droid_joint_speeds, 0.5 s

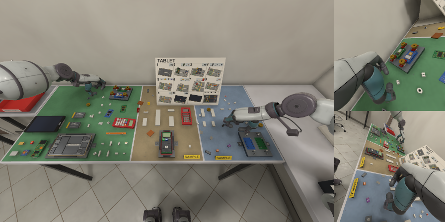R joints 78 89 -91 126 99 -39 -39, 432 -338 116, 1 0 -100, 43 90 0, 12, tips 24 35 133, 26 81 135, 9 54 93. L joints 91 61 -107 74 114 -31 -33, 760 475 47, 0 0 -100, -85 53 0, 17, tips 24 -31 133, 26 -85 135, 9 -54 93. Torso joints 554. Base. Head 0 53. Camera 122 0 666, 60 0 -80, 0 -100 0

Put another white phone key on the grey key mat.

[0.00, 0.00, 0.00, 0.00, 0.00, 0.00, 0.00, 0.90, 0.000, 0.000, 0.000, 0.000, 0.000, 0.000, 0.000, 0.000, 0.000, -0.02, -0.01, 0.02, -0.02, 0.02, -0.01, -0.03, 0.85, 0.000, 0.000, 0.000, 0.000, 0.000, 0.000, 0.000, 0.000, 0.000, 0.000, 0.000, 0.000, 0.000, 0.00, 0.00]
